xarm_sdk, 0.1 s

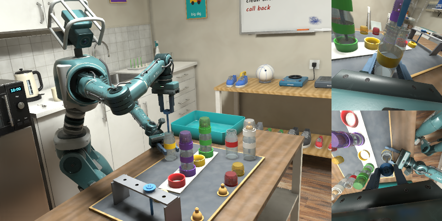R 362 -331 1046, 0 0 -100, -71 71 0, 37. L 362 -339 856, 19 -96 -19, -98 -20 1, 51. Base. Camera 50 -1553 1421, 23 93 -29, 96 -26 -8
right.set_servo_cartesian([361.8, -330.9, 1045.8, -180.0, -0.3, -135.0])
right.set_gripper_position(289)
left.set_servo_cartesian([362.3, -339.3, 855.7, 175.6, -78.9, -74.3])
left.set_gripper_position(393)
base.move(0.0, 0.0, 0.0)

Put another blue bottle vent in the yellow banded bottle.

right.set_servo_cartesian([362.3, -331.8, 1006.8, -180.0, -0.3, -135.0])
right.set_gripper_position(268)
left.set_servo_cartesian([362.4, -339.3, 855.0, 174.7, -78.8, -73.5])
left.set_gripper_position(357)
base.move(0.0, 0.2, 0.0)
